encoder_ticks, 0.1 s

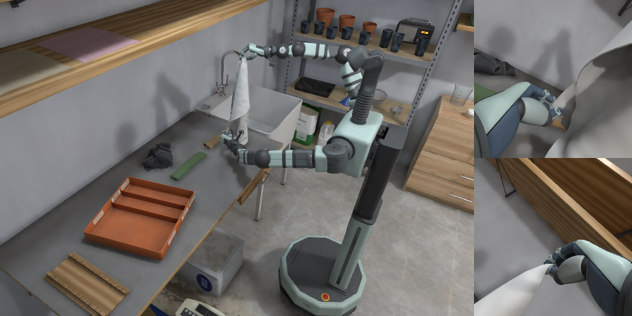R joints 150 17 42 79 14 4 -30, 674 -59 1405, 68 25 -69, 65 24 72, 0, tips 14 39 102, 19 46 104, 5 42 105, -10 40 102. L joints 77 18 60 58 -26 12 2, 713 0 986, 34 -92 -17, -94 -35 0, 0, tips 14 -38 102, 18 -49 105, 2 -40 105, -10 -38 102. Torso joints 788. Base. Camera -105 1323 2039, 39 -68 -62, -86 -52 3
3751,2243,2523,2948,2207,2094,1703,0,14,39,102,19,46,104,5,42,105,-10,40,102,2925,2249,2734,2703,1753,2185,2075,0,14,-38,102,18,-49,105,2,-40,105,-10,-38,102,788,0,0,2048

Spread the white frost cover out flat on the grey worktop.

3756,2273,2511,2971,2189,2088,1686,0,17,66,84,16,30,96,4,30,99,-10,40,102,2972,2288,2707,2756,1773,2182,2048,0,18,-67,84,16,-27,94,5,-29,99,-10,-38,102,788,0,0,2048
